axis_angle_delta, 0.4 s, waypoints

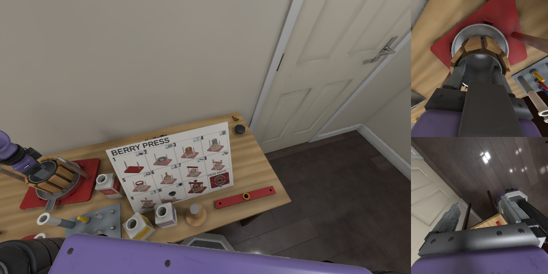R 450 -670 354, 0 0 -100, -100 6 0, 94. L 324 659 115, 0 0 -100, -47 -88 0, 62. Base. Head 6 54. Camera 123 7 721, 58 6 -81, 10 -100 0

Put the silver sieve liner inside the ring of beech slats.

right position: 0.0 0.0 0.0
left position: 0.0 -0.1 -0.3; gripper: 6.5
base: 0.0 0.0 0.0
